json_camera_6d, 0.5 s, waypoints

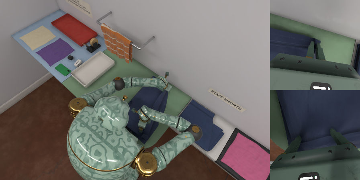R 61 243 1146, 0 51 86, 37 -80 47, 100. L 257 -18 1283, 40 15 91, 75 51 -42, 8. Base. Camera 1129, -1 -51 -86
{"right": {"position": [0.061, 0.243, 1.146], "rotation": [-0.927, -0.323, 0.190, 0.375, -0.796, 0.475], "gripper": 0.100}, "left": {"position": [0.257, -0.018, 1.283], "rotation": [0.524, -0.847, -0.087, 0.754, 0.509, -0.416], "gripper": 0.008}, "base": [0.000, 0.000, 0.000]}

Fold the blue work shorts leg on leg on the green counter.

{"right": {"position": [0.096, 0.255, 1.138], "rotation": [-0.922, -0.341, 0.184, 0.388, -0.793, 0.471], "gripper": 0.100}, "left": {"position": [0.259, -0.019, 1.277], "rotation": [0.574, -0.809, -0.127, 0.756, 0.583, -0.297], "gripper": 0.000}, "base": [0.000, 0.000, 0.000]}
